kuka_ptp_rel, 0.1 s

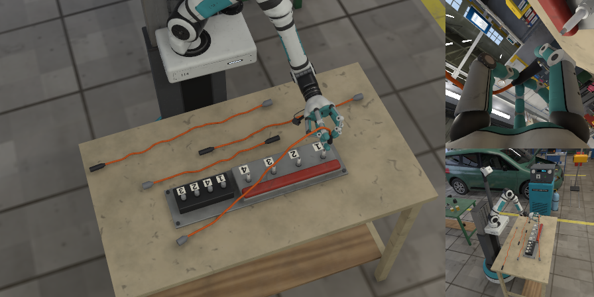R joints -52 36 124 -126 67 84, 566 338 967, 98 4 -19, 0 98 19, 13, tips 0 -16 133, 51 -17 152, 8 12 133, -8 11 131, -61 -20 155. Torso joints 654. Base. Camera 1540 -232 2618, -53 11 -84, 28 96 -4

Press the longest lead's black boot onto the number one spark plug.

PTP_REL {A1 0.29, A2 0.79, A3 -0.25, A4 -0.71, A5 0.26, A6 -1.41}
GRIP(0.4)
